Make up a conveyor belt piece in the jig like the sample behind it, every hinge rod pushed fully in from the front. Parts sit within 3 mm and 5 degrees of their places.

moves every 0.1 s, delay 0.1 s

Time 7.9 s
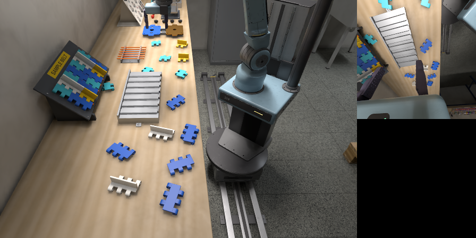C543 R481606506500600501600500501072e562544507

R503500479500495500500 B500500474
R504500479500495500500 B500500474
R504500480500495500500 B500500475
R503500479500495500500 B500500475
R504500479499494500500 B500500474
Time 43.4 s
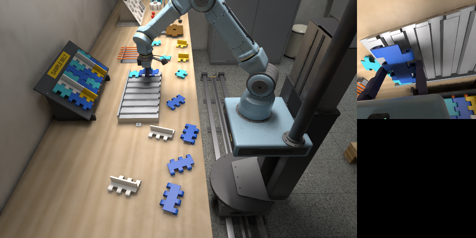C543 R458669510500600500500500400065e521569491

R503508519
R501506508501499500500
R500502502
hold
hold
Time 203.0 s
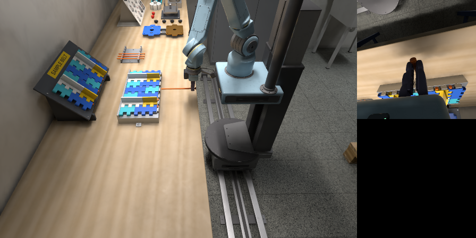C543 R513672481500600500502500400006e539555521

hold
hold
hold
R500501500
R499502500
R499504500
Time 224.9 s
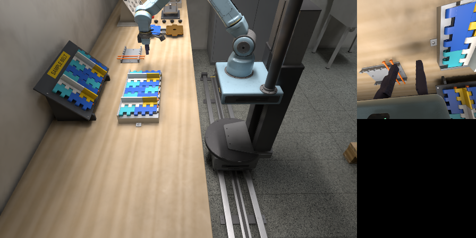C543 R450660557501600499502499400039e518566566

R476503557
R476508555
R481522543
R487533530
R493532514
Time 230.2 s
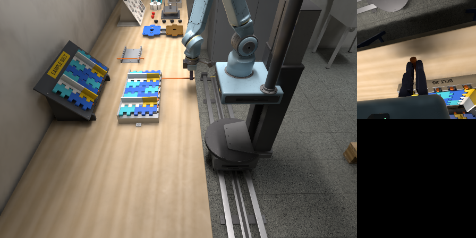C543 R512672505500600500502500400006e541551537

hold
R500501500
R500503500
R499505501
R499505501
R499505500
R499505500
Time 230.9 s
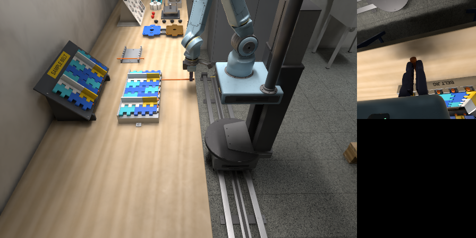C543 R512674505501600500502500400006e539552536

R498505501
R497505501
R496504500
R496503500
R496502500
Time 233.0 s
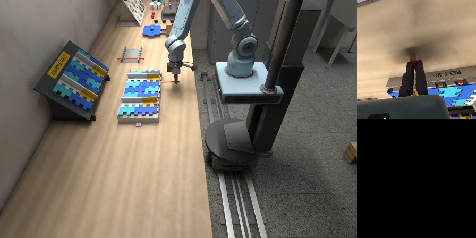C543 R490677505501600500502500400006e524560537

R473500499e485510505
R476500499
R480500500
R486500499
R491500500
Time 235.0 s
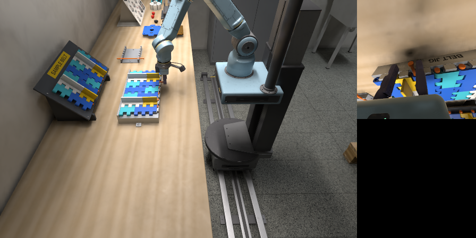C543 R480677503500600500502500400039e520563538

R511500505
R505500509
R499500510
R494500507
R489500503
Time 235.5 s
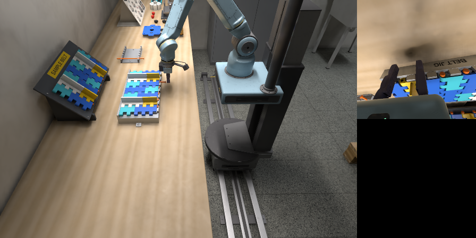C543 R482677507500600500502500400039e521562540

R485500501
R485500500
R488500500
R490500500
R493500500
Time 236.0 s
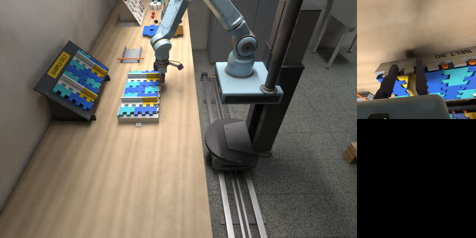C543 R475677507500600500502500400039e518564540

R496501500
R498500499
hold
R499500500
hold
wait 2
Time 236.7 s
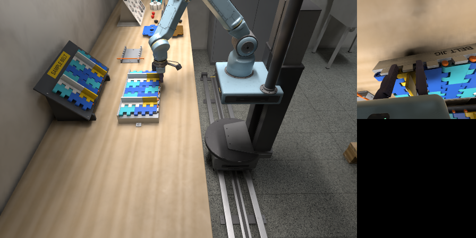C543 R474677507501600500502500400039e517565540

R505498500
R509494500
R508484500
R502475503
R492467516
R484465530
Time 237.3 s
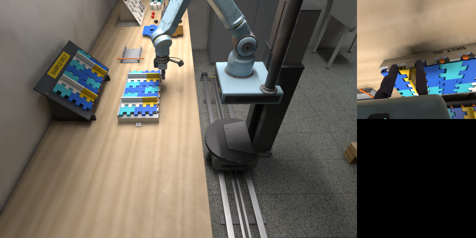C543 R476669508500600500502500400039e525559543

R477477542
R473491549
R471499552e490508529
R471500553
R472500552
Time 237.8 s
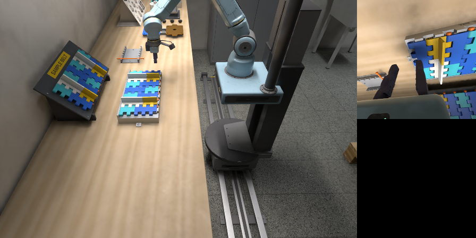C543 R463660532501600499502499400039e523560558

R471500553
R471500553
R471501552
R472504551
R473509549
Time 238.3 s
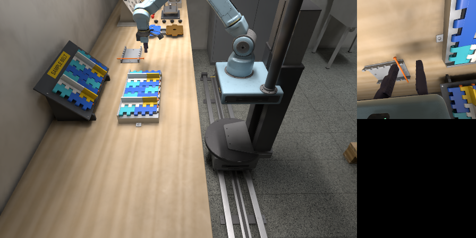C543 R447660561501600499502499400039e516569571

R479522538
R486534526
R493532512
R498522503
R500510499
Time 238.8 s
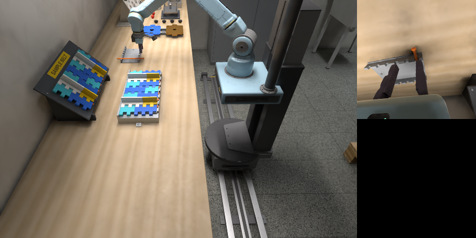C543 R439674576501600499502499400039e508580577

hold
hold
R500500500
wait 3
R500505499500500500477
R499510499
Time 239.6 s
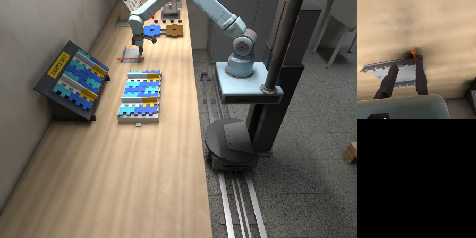C543 R439676576500600500502500400036e507580577

R499515498
R499516499e494510505
R500513500e496508505
R500509500
R500504499
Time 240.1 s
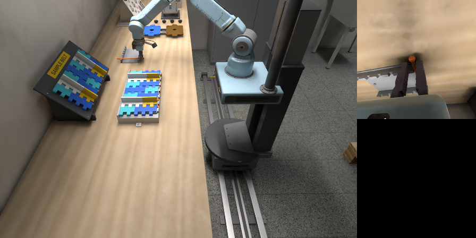C543 R438683576500600500502500400016e505584579

hold
hold
hold
R500500501500500500484
R500500502
hold
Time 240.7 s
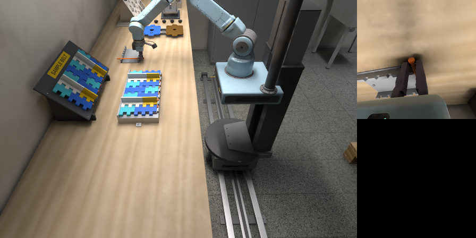C543 R438683576500600500502500400008e505585579

hold
hold
R501487499
R505474496
R519468485
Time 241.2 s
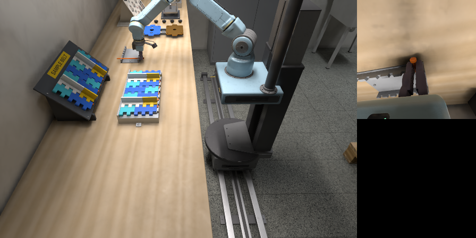C543 R438679576500600500502500400006e507581578

R534474474
R543483466
R547494462
R548499462
R549499461
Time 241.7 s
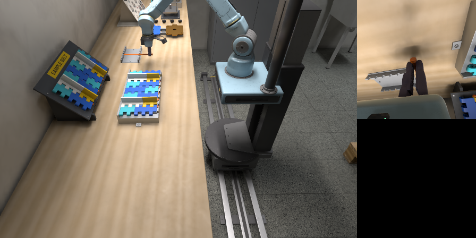C543 R459670560500600500502500400006e522564568

R548499462
R549500461
R548499462
R548499462
R548500462
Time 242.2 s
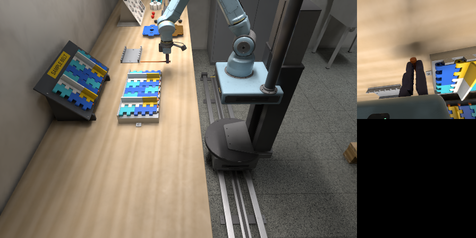C543 R486669539500600500502500400006e534553555

R548500462
R545501463
R541502467
R528506478
R516508487
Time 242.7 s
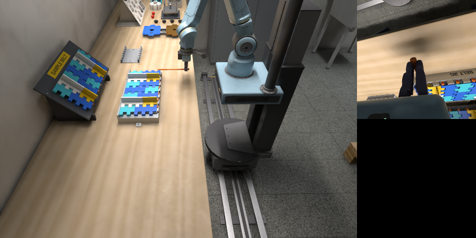C543 R510670520500600500502500400006e544549544

R506506495
R502502499
R500500500
hold
hold
hold
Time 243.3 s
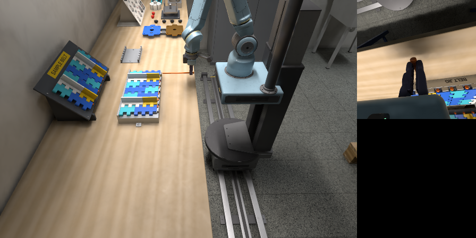C543 R512672518501600500502500400006e543549543

R499501500
R499504500
R499505500
R499505500
R499505500
R499506500
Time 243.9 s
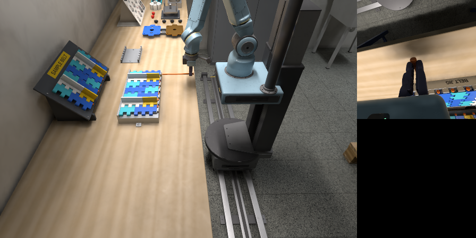C543 R512674518501600500502500400006e540550542

R498505501
R497505501
R497504500
R496503499
R495502500
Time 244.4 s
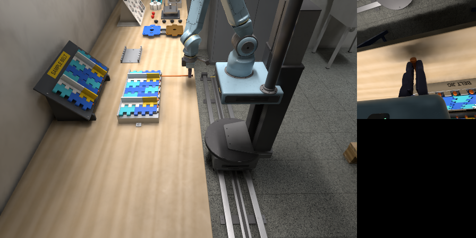C543 R511677518501600500502500400006e537552541

R495502500e494503503
R495501500
R495501500
R496500500
hold
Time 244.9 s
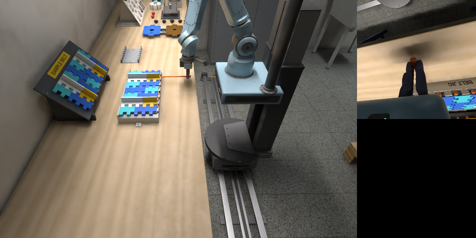C543 R508678518501600500502500400006e535553542

hold
R500500500
hold
R497500500
R493500500
R487500500
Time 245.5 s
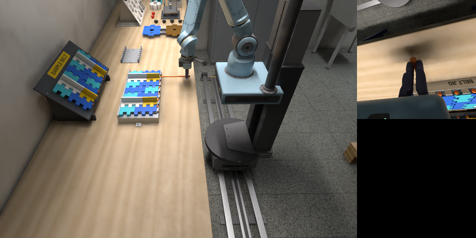C543 R506677518501600500502500400006e534553542

R479500499
R474500499
R472500499
R472500499
R472500500
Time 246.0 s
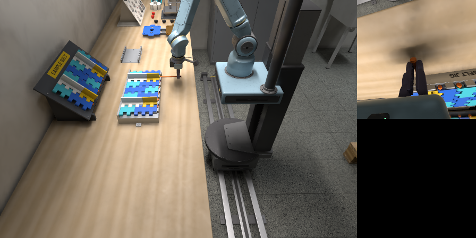C543 R493677517501600500502500400006e527557544

R472501500
R472500499
R475500499
R478500499
R483500500
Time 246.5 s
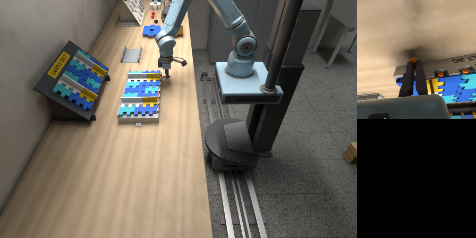C543 R479678517501600500502500400006e520562545

R488500500
R494500500
hold
hold
R499500500500500500533
hold
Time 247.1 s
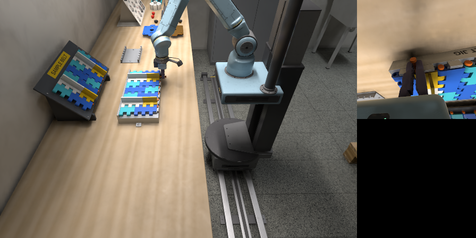C543 R475678517500600500502500400006e519563546

R500500500
hold
hold
hold
R500500499
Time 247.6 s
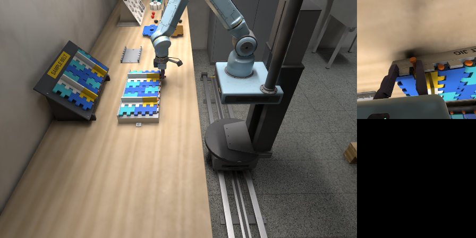C543 R475678517501600500502500400039e519563546

R502498497
R504497495
R509498496
R514500498
R516500501
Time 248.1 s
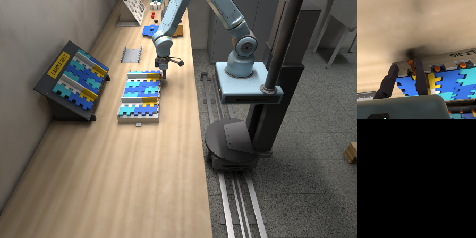C543 R479677515501600500502500400039e521562544

R513500503
R508500507
R503500510
R496500509
R491500505
